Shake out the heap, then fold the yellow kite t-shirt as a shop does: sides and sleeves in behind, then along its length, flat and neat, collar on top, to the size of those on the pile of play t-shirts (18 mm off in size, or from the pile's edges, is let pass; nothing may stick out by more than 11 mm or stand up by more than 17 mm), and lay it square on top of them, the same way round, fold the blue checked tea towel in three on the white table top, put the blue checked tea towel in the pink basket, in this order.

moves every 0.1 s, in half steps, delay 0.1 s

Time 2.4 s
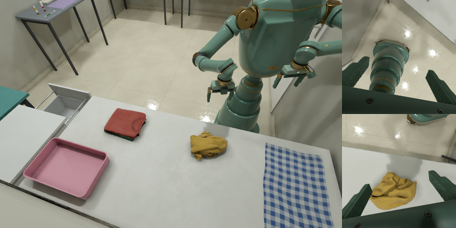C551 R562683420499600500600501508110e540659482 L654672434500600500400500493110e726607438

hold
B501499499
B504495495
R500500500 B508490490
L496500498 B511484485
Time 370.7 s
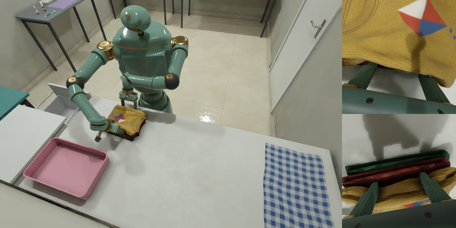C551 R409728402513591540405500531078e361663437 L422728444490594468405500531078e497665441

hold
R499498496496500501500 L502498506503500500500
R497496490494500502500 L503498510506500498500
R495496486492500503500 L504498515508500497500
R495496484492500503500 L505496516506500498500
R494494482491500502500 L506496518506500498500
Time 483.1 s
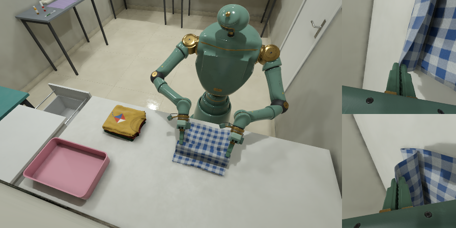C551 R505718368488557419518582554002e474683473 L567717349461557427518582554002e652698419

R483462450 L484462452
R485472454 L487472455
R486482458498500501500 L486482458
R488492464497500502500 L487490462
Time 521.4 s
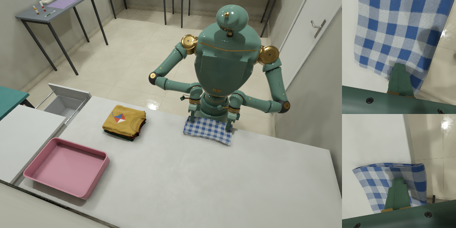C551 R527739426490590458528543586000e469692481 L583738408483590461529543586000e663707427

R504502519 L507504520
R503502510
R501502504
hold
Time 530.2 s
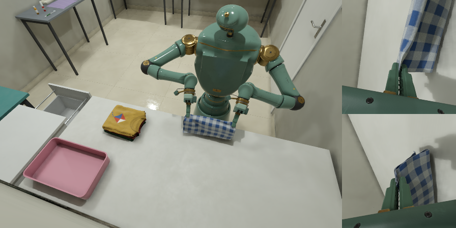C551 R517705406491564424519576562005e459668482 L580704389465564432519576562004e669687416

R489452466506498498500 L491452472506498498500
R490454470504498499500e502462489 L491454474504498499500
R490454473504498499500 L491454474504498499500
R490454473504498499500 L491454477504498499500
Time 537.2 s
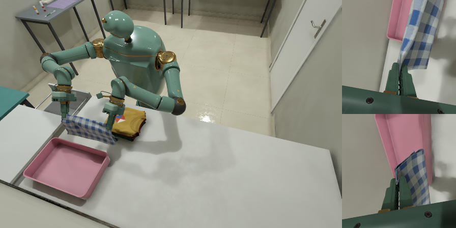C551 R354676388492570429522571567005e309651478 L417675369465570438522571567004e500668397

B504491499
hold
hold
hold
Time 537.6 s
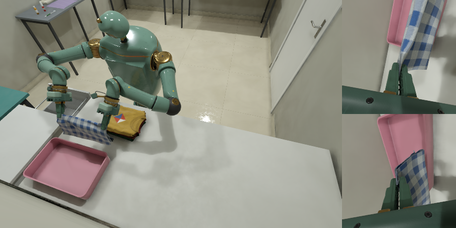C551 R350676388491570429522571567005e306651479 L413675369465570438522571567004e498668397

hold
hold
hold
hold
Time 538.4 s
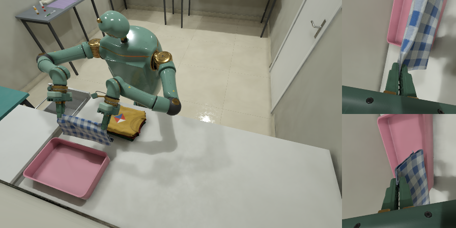C551 R350676388491570429522571567005e306651479 L413675369465570438522571567004e498668397

hold
hold
R479500481494500502500 L479500481494500502500
R457500462486500505500 L456500461486500505500
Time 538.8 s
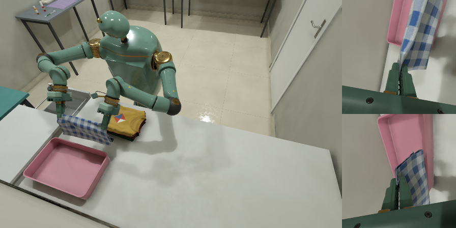C551 R350676388491569428522571566005e306652479 L413675369465569437522571567004e496669397

R447504455484500505500 L445504453484502505500
R448504454481502504500 L447504452482502506500
R453502453481502504500 L453504453480500507500
R455504453482500506500 L455504453482500506500
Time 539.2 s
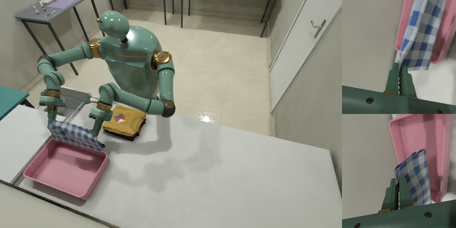C551 R339677378488560421519579558005e305658480 L402676358462561430519579558004e488673397

R457506452482500506500 L457506452482502506500
R460506450482500506500 L460508450482502506500
R464508447482500506500 L464510447480500507500
R465510446481500504500 L465510446480500507500
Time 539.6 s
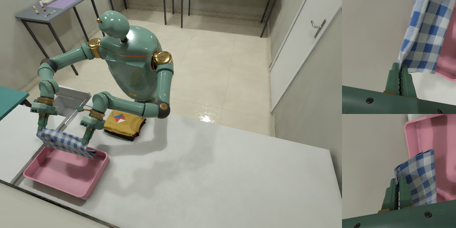C551 R329679367486550414516586548005e307663478 L392678348460550423516586548004e481676398

R466514443479500505500 L466516443480500507500
R466518441479500505500e519524479 L466518443480502507500
R467522442480500507500 L468522444480502507500
R472524449482500506500 L472524449482500506500
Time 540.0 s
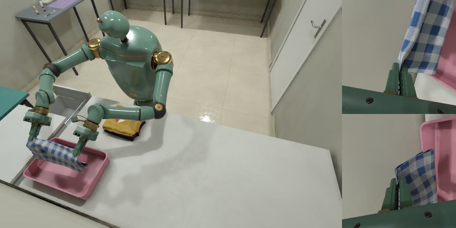C551 R322682354484537409512593536005e311668473 L385682335458537417512593536004e476677399

R478526457484500505500 L476526458484500505500
R484526465488500504500 L484526465488500504500
R488528474492500503500 L491530474492500503500
R493530480494502502500 L494530482494502502500
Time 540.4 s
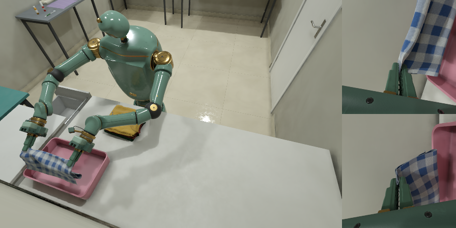C551 R317689345483528405509596527004e316673468 L380688326457528414509596527004e470679400

R496534485494500502500 L496532485494500502500
R496536488496500501500 L496536488
R498538491497500500500 L497540492497500502500
R499538496497500500500 L499538496
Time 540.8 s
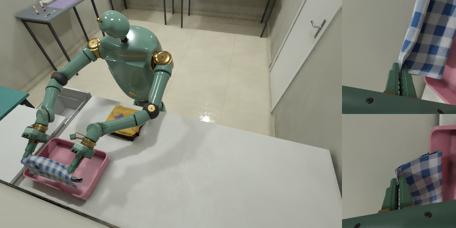C551 R316697342483525405508597524004e320679466 L379696323457525413508597524004e468683402

R502522499 L502522499
L501506502
R501498502
hold
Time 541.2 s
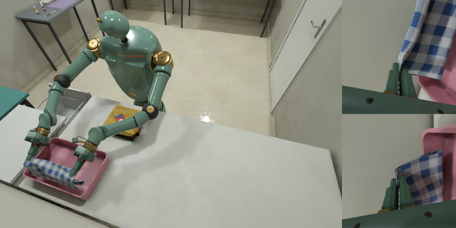C551 R316701341483524404508597523004e321681466 L379700322457524413507597523004e467684403

hold
hold
L500498500
L500496500
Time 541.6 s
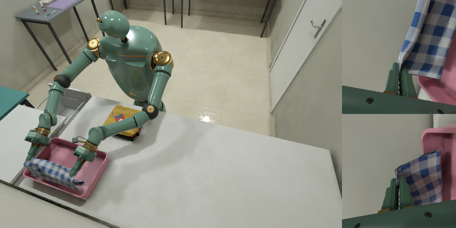C551 R316701341483525405508597524004e321681466 L379700322457524413507597524004e467684403

hold
hold
L500498500497500500500
hold
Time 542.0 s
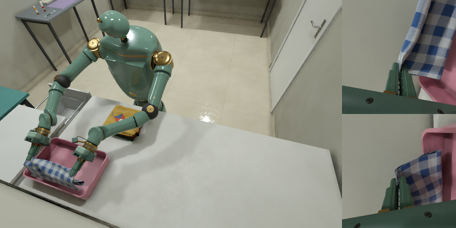C551 R316701341483525405508597524004e321681466 L378700322457524413507597523004e467684403

hold
hold
hold
hold
R501508502506500498500 L501508502508500497500
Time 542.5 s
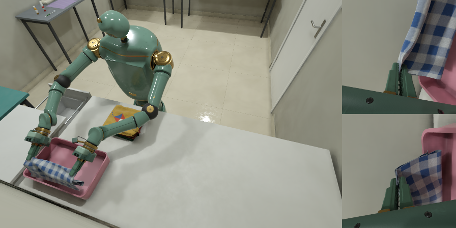C551 R316701341483525405508597524004e321681466 L378700322457524413508597523004e467684403

R501516502514500495500 L502516503515500496500
R500520503516500495500 L502520503516500495500e497484492
R501520504519500496500 L502520503518500494500e495482494
R501520504519500496500 L502518503518500494500
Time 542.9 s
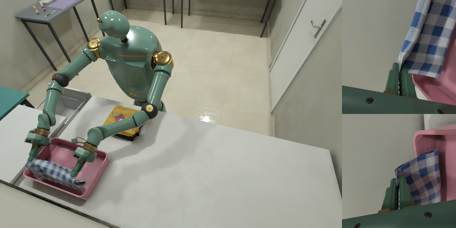C551 R316705342484536408511593534004e321676464 L379705322458535417511593534004e466681402

R502520506518500494500 L502518506518500494500
R502520509518500494500 L503518508518500494500
R504518512518500494500 L504518512518500494500
R506520518518500494500 L506520518518500494500
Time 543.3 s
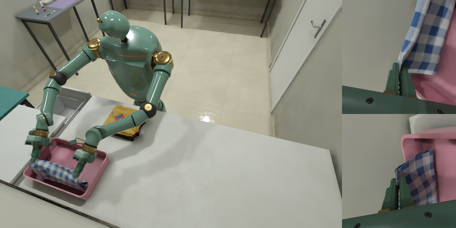C551 R316710343486548413515588546004e321671462 L379709324459548422515587546004e465680402

R507520522519500496500e494478499 L507520520518500494500
R508520524519500496500 L509520523518500494500
R509522526520500493500 L509520526518500494500
R509522528520500493500 L509524528520500493500
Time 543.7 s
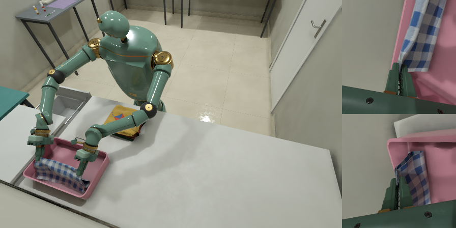C551 R318715348488560421519580557004e320668462 L381714328462559429519580557004e466680402

R510522530518500494500 L509524528520500493500
R510522530518500494500 L510522530518500494500
R510522530518500494500 L509520528516500495500
R510520527516500495500 L507520527516500495500
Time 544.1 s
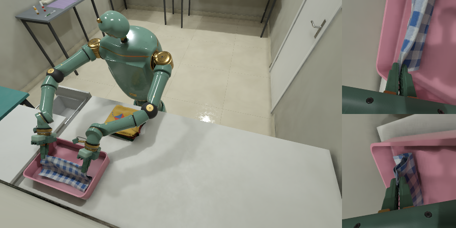C551 R320720354491570429522571567004e319667463 L383719334465570438522571567004e467681402

R508518524516500495500 L507518527515500494500
R507516522516500495500 L508516524515500494500
R508516521516500495500 L508516521516500495500
R508516521516500495500 L508516521516500495500
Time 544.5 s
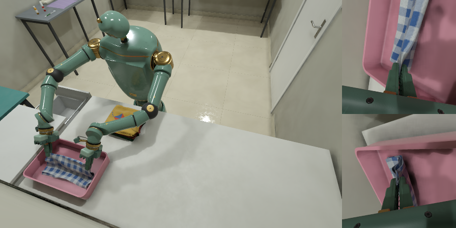C551 R321724359494578438525562575004e319667463 L384723339467578446525562575004e467682402

R508514521514500495500 L508516521515500494500
R507514520514500495500 L505516521514500495500
R505514521514500495500 L504514519514500495500
R506514518514500495500 L506514518512500496500
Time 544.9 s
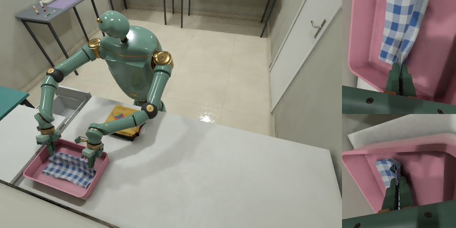C551 R323728363497585447527552581004e319667463 L385727344471585456527552581004e466682402

R506514518513500498500 L508512517512500496500
R506514518513500498500 L508514517512500496500
R505514516512500496500 L506512515512500496500
R504514515512500496500 L505512514512500496500
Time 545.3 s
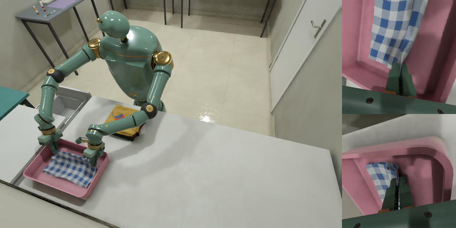C551 R324731366499589454528544585004e320668462 L387730347473589462529545585004e465683403

R505512514512500496500 L505512514512500496500
R505512514512500496500 L504512515512500496500
R505510514510500497500 L504512515510500497500
R502506509
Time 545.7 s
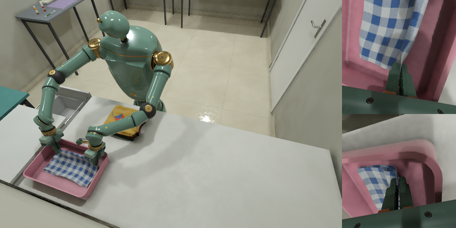C551 R325734369502592461529536588004e321668461 L387733350475592470530537588004e464683403

hold
hold
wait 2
R501498502502500499514 L501500502502500499515
R501500502503500498513 L501500502504500499513
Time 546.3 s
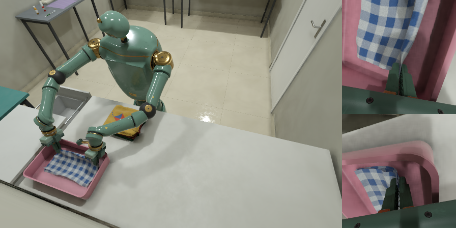C551 R325734369502592462530536589007e322669461 L388733350475592471530536588004e463683403

R500500500504500499500 L500500500506500498500
R500500500504500499497
R501498502503500498491
L502498503502500499500
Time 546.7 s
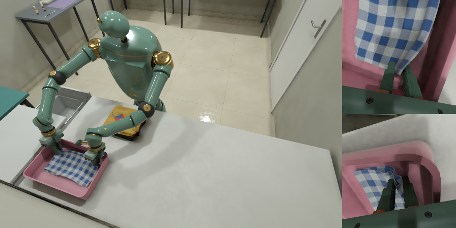C551 R325734369503594465530533590007e323669460 L388733350476593473530533589017e462682403

R502496503503500500510 L501496504504500499500
R504494505507500500500 L502494506506500498500
R503490508509500498500 L503490508508500497500
R502488509508500497500 L504488509510500497500
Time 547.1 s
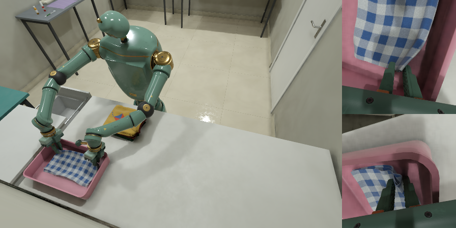C551 R325734370504595468530529591017e324668459 L388733351478595477531529591017e461681403

R503486510509500496500 L503486510510500497500
R503486510510500497500 L503486510508500497500
R503486510 L504484509
R503484508 L502484509503500500500
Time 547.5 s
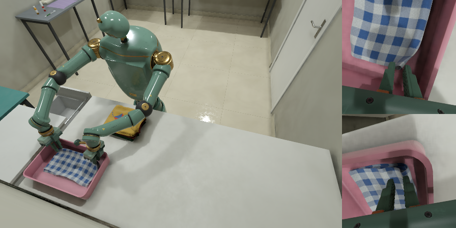C551 R326731372506597475531522592017e325666458 L389730353480596483531523592017e460679403

R502482509502500499500 L503484508503498500500
R502482509 L503482508
R503480508 L503480508502500499500
R503478508501498502505 L503478508502500499505
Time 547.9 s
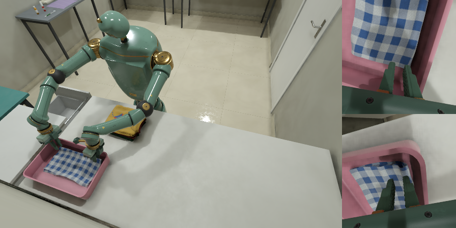C551 R326727374507597475531522593017e323664459 L389726354480597484531522593017e461678402

R502474506498500501500e489478508 L502474506497500500500e511486492
R502470506494500502500 L501470504494500502500
R502466506492500503500 L501466504492500503500
R501464504491500502500 L502464506492500503500
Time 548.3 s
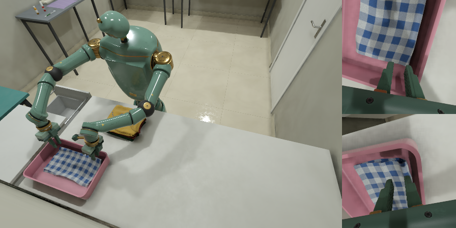C551 R327722375505596473530525592022e319660462 L389721355479596481530524592022e464676401

R502460503491500502500 L501460504491500502500
R501454504492500503505 L502456503491500502505
R501452504492500503500 L501452504491500504500
R504454505491500502497 L501454504492500503497
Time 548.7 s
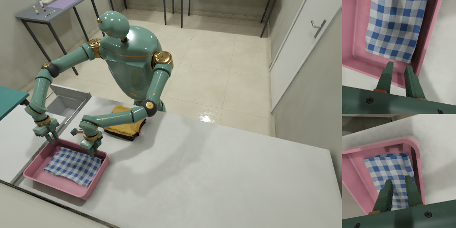C551 R327713375503594467530531590027e316656466 L390712356477594475530531590027e468673399

R501472504 L502470503496500501500
hold
R500498500
hold
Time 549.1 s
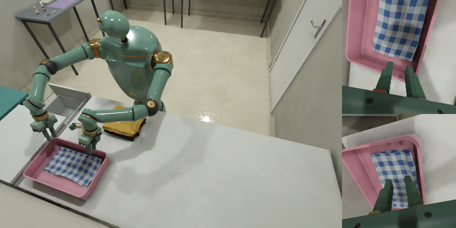C551 R327708376503593464530534589024e314654467 L390707356476593472529534589024e468672399

hold
hold
hold
R504488512498500501514 L507488510498500501515
R506476525498500501529 L515476521498500501529
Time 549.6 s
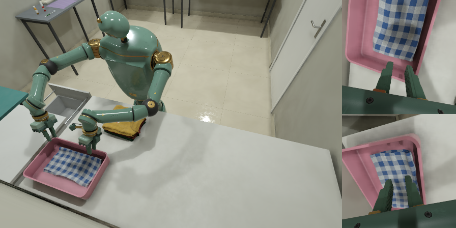C551 R327708376503593464530534589024e314654468 L390707356476593472529534589024e469672398

R506466535498500501500 L521466529
R509462538498500501514 L522462533500502500514
R509458543 L525458537
R511456544500498500514 L527454540498500501514
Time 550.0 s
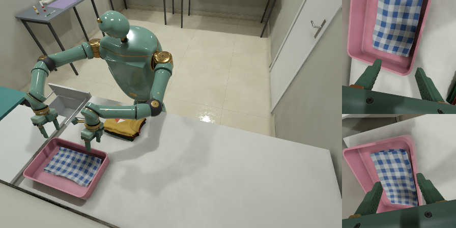C551 R329700383501592462530536589067e309649475 L394700363475593471530535589067e476669397

R510454547 L527454543
R510454547500500500515e483468538 L528454541499500498515
R511458544 L526456538
R510462540500500500514 L523458535500500500514
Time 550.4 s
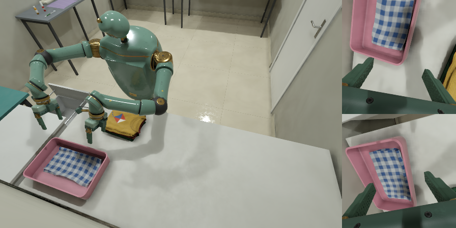C551 R331691393501592461529537588096e305644483 L400690371475592469530537588096e482663395

R508466534 L520466530
R506472528500500500500 L518472524500500500500
R503484518 L511482514
R502494506
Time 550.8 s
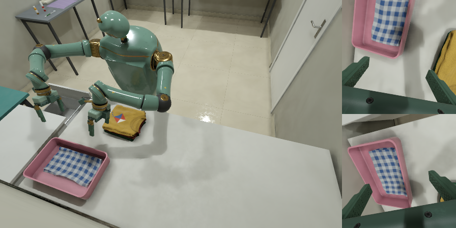C551 R332684399501592461529537588110e303641487 L404683377475592469530538588110e486658395

hold
hold
hold
B495500500
